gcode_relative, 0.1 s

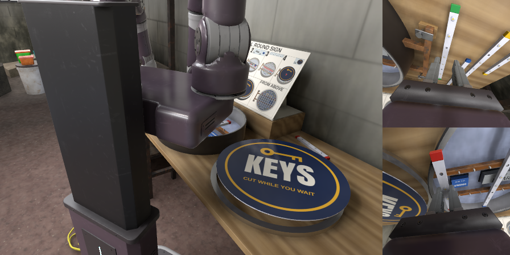R 308 -63 108, 26 -16 -95, 50 87 -1, 17. L 526 328 78, 30 -12 -95, 39 92 0, 32. Base. Camera -457 -403 530, 78 43 -46, 49 -87 2

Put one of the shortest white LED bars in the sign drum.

T1 G91 G1 X2.3 Y-1.7 Z-0.8 A0.0 B0.0 C0.0 S0.4
